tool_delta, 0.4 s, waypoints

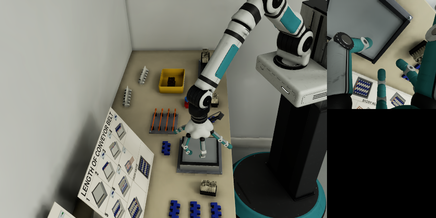R 77 943 927, -1 100 1, -43 0 -90, 62, tips 0 -39 146, 113 -37 129, 23 31 147, -23 32 147, -113 -36 129. Base. Camera 1056, -4 62 78, 100 6 0

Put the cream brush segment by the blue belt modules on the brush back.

R560584502499500475501t500500500i500500500m501500500r500500500l499500499 B500500500
